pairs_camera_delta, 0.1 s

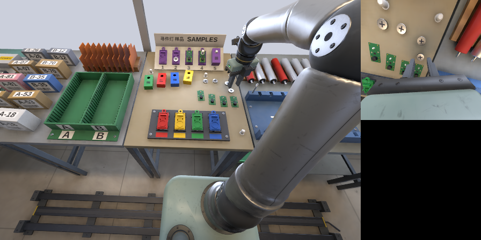R 237 -160 657, 0 54 84, 94 -28 18, 31. Camera 513, 0 -54 -84

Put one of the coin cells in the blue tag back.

position x=+0 y=+5 z=+8 rotation rx=+0.0 ry=-0.3 rz=-0.4
